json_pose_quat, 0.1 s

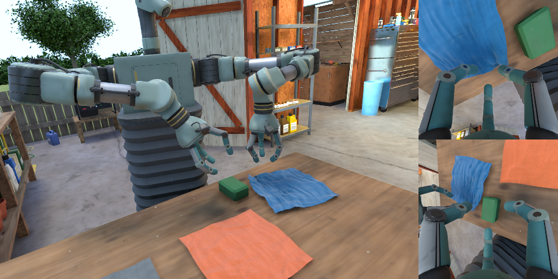R 425 137 143, 9 58 -81, -14 -80 -59, 67, tips 0 -41 146, 36 21 147, -36 21 147. L 356 310 98, 0 0 -100, 26 -97 0, 42, tips 0 29 146, 25 -15 147, -25 -15 147. Camera 1052 -10 428, -93 19 -33, 22 97 -8
{"right": {"position": [0.425, 0.137, 0.143], "rotation": [0.310, -0.947, 0.080, -0.023], "gripper": 0.067, "thumb": [0.000, -0.041, 0.146], "index": [0.036, 0.021, 0.147], "middle": [-0.036, 0.021, 0.147]}, "left": {"position": [0.356, 0.310, 0.098], "rotation": [0.000, 0.991, 0.132, 0.002], "gripper": 0.042, "thumb": [0.000, 0.029, 0.146], "index": [0.025, -0.015, 0.147], "middle": [-0.025, -0.015, 0.147]}}

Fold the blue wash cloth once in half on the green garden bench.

{"right": {"index": [0.036, 0.021, 0.146]}, "left": {"position": [0.355, 0.311, 0.096], "rotation": [0.000, 0.992, 0.123, 0.002]}}
